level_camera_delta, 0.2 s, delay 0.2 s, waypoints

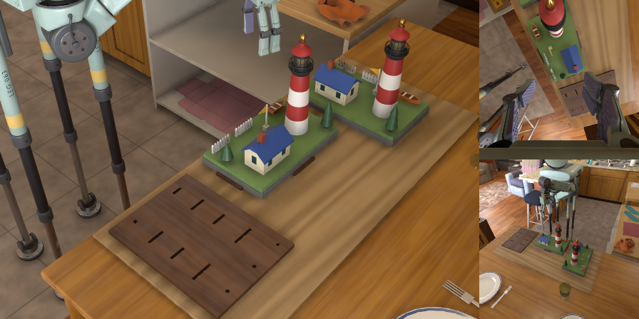R 39 657 1092, 0 100 0, 44 0 -90, 80. Base. Camera 996, 0 68 74, 100 0 0

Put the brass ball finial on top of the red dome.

done
